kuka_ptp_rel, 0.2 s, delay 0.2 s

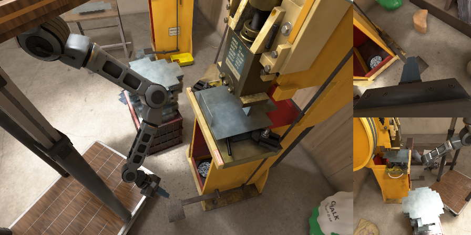R joints 52 52 142 90 10 -72 55, 241 -437 398, 15 -72 -68, -98 -19 -1, 0. Torso joints 186. Camera 30 -631 1373, 53 32 -79, 51 -86 -1

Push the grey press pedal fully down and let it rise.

PTP_REL {A1 -0.09, A2 -0.08, A3 -0.01, A4 0.03, A5 0.08, A6 -0.04, A7 0.07}
GRIP(0.4)
SET_torso({t1 -17.6})
